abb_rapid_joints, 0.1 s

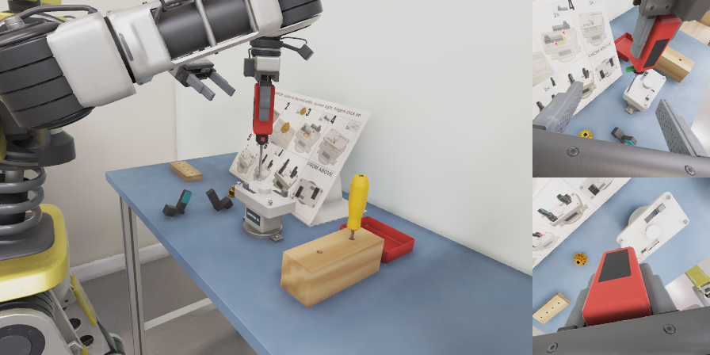R joints 110 7 -99 76 -69 89 -89, 457 21 1106, 0 0 -100, -40 -92 0, 42. L joints 114 80 -108 132 102 -34 -6, 412 153 1133, 49 -69 -53, -82 -57 -1, 84. Torso joints 455. Base. Camera 46 -682 1256, 49 80 -35, 86 -50 6
T_ROB_R: MoveAbsJ [110.5,6.7,-98.6,75.8,-68.7,89.4,-89.0], vmax, fine, tool0;
T_ROB_R: g_MoveTo 41.9;
T_ROB_L: MoveAbsJ [114.2,79.8,-107.8,132.2,101.8,-33.9,-5.7], vmax, fine, tool0;
T_ROB_L: g_MoveTo 83.8;
Set_torso [454.7];
Set_base [0.0,0.0,0.0];

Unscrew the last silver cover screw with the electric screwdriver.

T_ROB_R: MoveAbsJ [109.8,6.9,-99.0,76.2,-69.2,88.5,-89.0], vmax, fine, tool0;
T_ROB_R: g_MoveTo 31.5;
T_ROB_L: MoveAbsJ [114.2,79.7,-107.8,131.9,102.1,-33.8,-6.0], vmax, fine, tool0;
